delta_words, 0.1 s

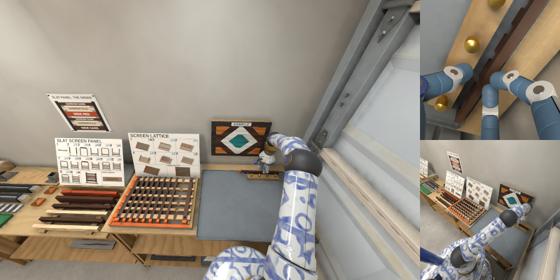R 340 682 615, 1 100 9, 4 -9 100, 15, tips 0 -29 147, 7 5 147, -7 5 147. Base. Camera 747, 0 60 80, 100 0 0

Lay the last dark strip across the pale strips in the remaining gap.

R right 2 down 2 away 7 tipaway 0 close 1t500500499i500501500m500500500 B500500500
